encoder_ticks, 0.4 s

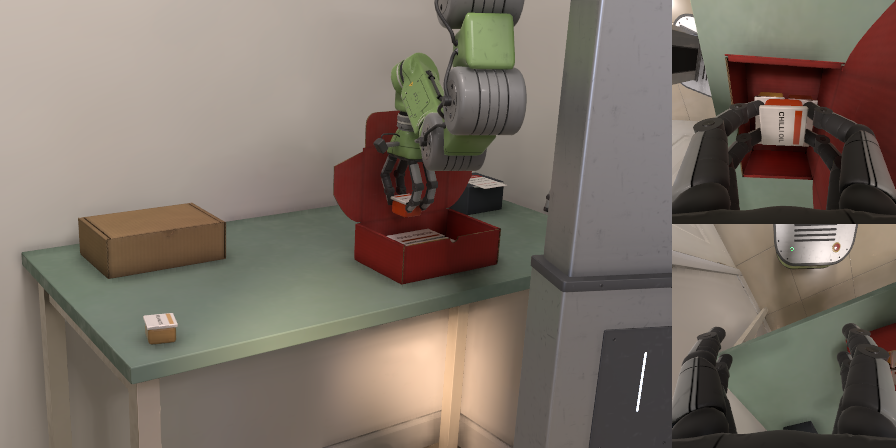R joints -3 -46 78 75 129 137 42, 383 -180 141, 0 0 -100, 0 100 0, 126, tips 18 -74 147, 18 74 147, -18 74 147, -18 -74 147. L joints -4 -23 69 63 54 -140 -99, 459 176 141, 0 1 -100, 92 40 0, 41, tips 18 28 146, 18 -29 147, -18 -29 146, -18 28 146. Torso joints 789. Base. Camera -1239 690 634, 93 -20 -30, -20 -98 3
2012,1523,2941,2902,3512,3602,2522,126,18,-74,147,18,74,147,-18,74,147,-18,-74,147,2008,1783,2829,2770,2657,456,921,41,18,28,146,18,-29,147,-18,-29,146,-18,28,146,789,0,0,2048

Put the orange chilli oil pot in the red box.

2013,1522,2941,2903,3512,3602,2522,126,18,-74,147,18,74,147,-18,74,147,-18,-74,147,1865,1935,2780,2640,2624,512,1006,26,18,17,143,18,-12,142,-18,-12,142,-18,14,142,789,0,0,2048
